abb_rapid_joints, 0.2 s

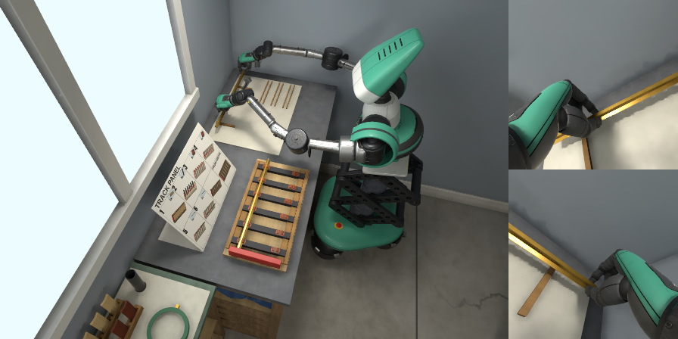R joints 100 29 -76 46 60 -51 17, 818 -284 868, 18 -11 -98, 98 4 17, 0, tips 15 40 124, 16 56 125, 6 45 63, -10 43 56, -22 42 51. L joints 94 8 -61 46 42 -56 43, 803 31 868, 17 -20 -96, -99 -4 -16, 0, tips 15 -38 124, 16 -54 125, 7 -45 63, -10 -43 56, -22 -42 51. Torso joints 136. Base. Camera 234 1183 2046, 20 -57 -80, -94 -33 0
T_ROB_R: MoveAbsJ [100.5,29.4,-75.9,45.7,59.7,-50.6,17.1], vmax, fine, tool0;
T_ROB_R: g_MoveTo 0.0;
T_ROB_R: Set_thumb [15.1,39.7,123.9];
T_ROB_R: Set_index [16.1,55.9,125.0];
T_ROB_R: Set_middle [6.3,45.3,62.7];
T_ROB_R: Set_ring [-10.1,43.3,55.8];
T_ROB_R: Set_little [-22.0,42.2,50.8];
T_ROB_L: MoveAbsJ [93.7,7.7,-60.9,45.8,42.4,-56.0,42.6], vmax, fine, tool0;
T_ROB_L: g_MoveTo 0.0;
T_ROB_L: Set_thumb [15.3,-37.8,124.1];
T_ROB_L: Set_index [16.2,-54.3,125.5];
T_ROB_L: Set_middle [6.6,-44.9,63.0];
T_ROB_L: Set_ring [-9.7,-43.0,55.6];
T_ROB_L: Set_little [-21.9,-41.7,51.1];
Set_torso [135.9];
Set_base [0.0,0.0,0.0];

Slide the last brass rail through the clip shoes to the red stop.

T_ROB_R: MoveAbsJ [100.6,31.0,-76.2,48.9,58.8,-51.4,18.9], vmax, fine, tool0;
T_ROB_R: g_MoveTo 0.4;
T_ROB_R: Set_thumb [16.8,53.3,118.7];
T_ROB_R: Set_index [18.5,42.8,120.3];
T_ROB_R: Set_middle [6.3,45.4,62.7];
T_ROB_R: Set_ring [-10.4,42.7,55.8];
T_ROB_R: Set_little [-21.5,41.7,51.2];
T_ROB_L: MoveAbsJ [93.3,9.3,-60.9,49.1,42.0,-57.1,43.8], vmax, fine, tool0;
T_ROB_L: Set_thumb [16.2,-49.8,119.9];
T_ROB_L: Set_index [18.1,-41.8,120.6];
T_ROB_L: Set_middle [6.6,-44.0,63.2];
T_ROB_L: Set_ring [-9.8,-42.6,55.7];
T_ROB_L: Set_little [-21.4,-41.0,51.3];
Set_base [-15.1,5.6,0.0];
